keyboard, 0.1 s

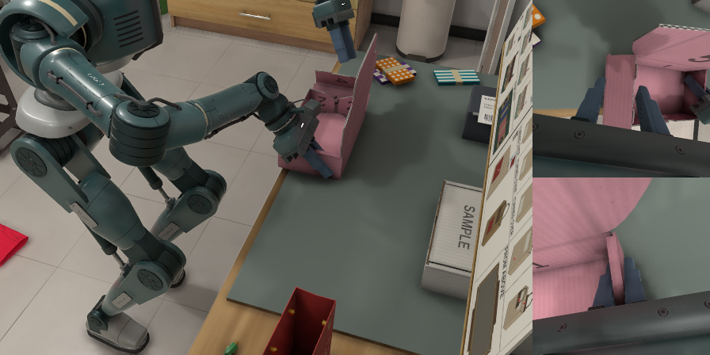R 123 819 943, 65 73 -22, -32 0 -95, 9. L 179 719 1206, 31 81 -49, -44 -33 -83, 40. Base. Camera 851, 0 67 75, 100 0 0

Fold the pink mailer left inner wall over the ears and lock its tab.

R> x5 L> d11 f13 w10 k6 q3 l2
